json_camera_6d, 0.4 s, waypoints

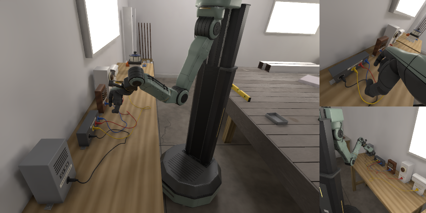R -254 15 888, -34 89 31, -46 -45 77, 34, tips 21 20 134, 21 93 135, 8 53 89, -13 48 79. Base. Camera 627, 4 -87 -49
{"arm": {"position": [-0.254, 0.015, 0.888], "rotation": [-0.820, -0.122, -0.560, -0.458, -0.448, 0.768], "gripper": 0.034, "thumb": [0.021, 0.020, 0.134], "index": [0.021, 0.093, 0.135], "middle": [0.008, 0.053, 0.089], "ring": [-0.013, 0.048, 0.079]}, "base": [0.000, 0.000, 0.000]}

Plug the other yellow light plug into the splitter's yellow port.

{"arm": {"position": [-0.211, -0.014, 0.874], "rotation": [-0.659, -0.009, -0.752, -0.695, -0.375, 0.614], "gripper": 0.034, "thumb": [0.021, 0.020, 0.134], "index": [0.021, 0.092, 0.135], "middle": [0.008, 0.053, 0.089], "ring": [-0.013, 0.048, 0.079]}, "base": [0.000, 0.000, 0.000]}
